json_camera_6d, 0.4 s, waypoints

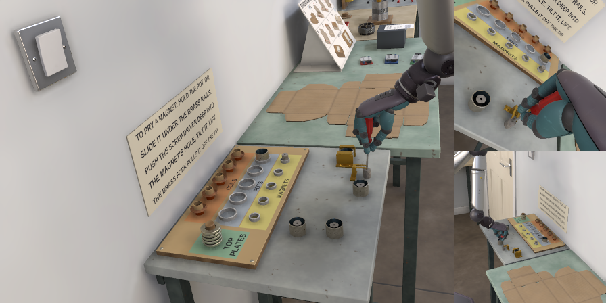R 317 -12 1006, 2 87 48, -93 -15 32, 0, tips 16 43 123, 25 51 126, 4 48 124, -11 43 56, -22 42 51. Base. Camera 554, -15 -88 -44
{"arm": {"position": [0.317, -0.012, 1.006], "rotation": [-0.356, 0.459, -0.814, -0.934, -0.154, 0.322], "gripper": 0.000, "thumb": [0.016, 0.043, 0.123], "index": [0.025, 0.051, 0.126], "middle": [0.004, 0.048, 0.124], "ring": [-0.011, 0.043, 0.056], "little": [-0.022, 0.042, 0.051]}, "base": [0.000, 0.000, 0.000]}

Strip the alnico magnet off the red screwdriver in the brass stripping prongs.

{"arm": {"position": [0.317, -0.010, 1.007], "rotation": [-0.354, 0.467, -0.810, -0.935, -0.156, 0.318], "gripper": 0.033, "thumb": [0.015, 0.025, 0.125], "index": [0.025, 0.072, 0.125], "middle": [0.005, 0.077, 0.124], "ring": [-0.010, 0.041, 0.063], "little": [-0.022, 0.041, 0.055]}, "base": [0.000, 0.000, 0.000]}
